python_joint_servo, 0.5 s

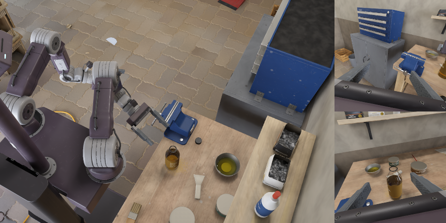R joints -28 69 99 -49 73 -17, 342 -251 204, -15 -90 -41, -99 12 11, 110. L joints 11 69 108 111 69 -5, 512 46 208, 51 -79 -35, -86 -50 -12, 110. Torso joints 891. Camera -250 -582 1452, 48 24 -84, 46 -89 1
right.servo_j([-0.487, 1.199, 1.735, -0.856, 1.280, -0.292])
right.gripper.move(0.110)
left.servo_j([0.194, 1.203, 1.888, 1.931, 1.199, -0.082])
left.gripper.move(0.110)
torso.move(0.891)

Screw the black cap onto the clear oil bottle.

right.servo_j([-0.125, 0.952, 1.459, -0.484, 1.350, -1.214])
left.servo_j([0.076, 1.124, 2.110, 1.841, 1.217, -0.177])
